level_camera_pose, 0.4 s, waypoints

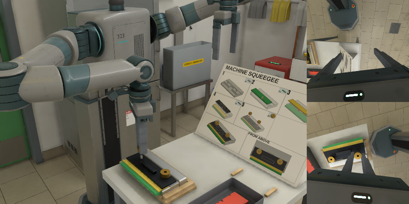R -47 498 799, 0 100 0, -25 0 97, 29. L 279 283 1145, 0 100 0, 66 0 75, 128. Base. Camera 579, -1 39 92, 100 2 0
R488624450500600500475500597029 L570571536500600500566500575128 B500500500

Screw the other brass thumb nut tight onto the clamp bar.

R488629450500600500476500597000
